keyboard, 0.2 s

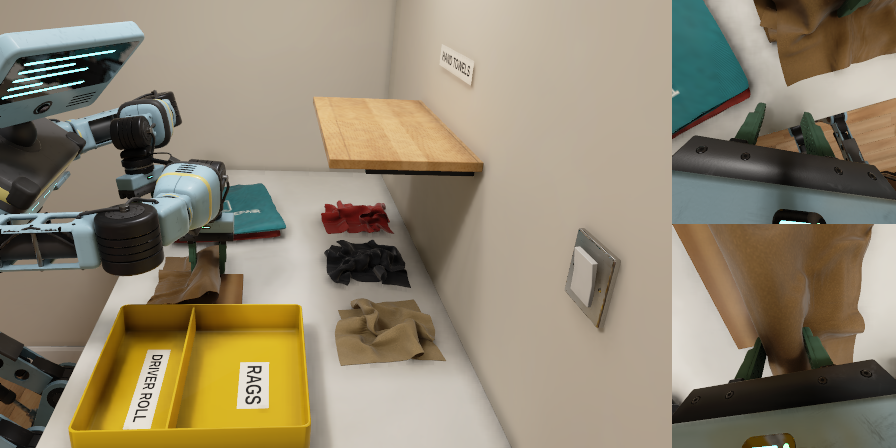R -244 629 1177, 0 100 1, -99 0 -11, 49. L -393 578 1289, 17 98 -7, -41 1 -91, 50. Base. Camera 661, 2 40 92, 100 -5 0

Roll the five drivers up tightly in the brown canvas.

R> r2 w1 x4
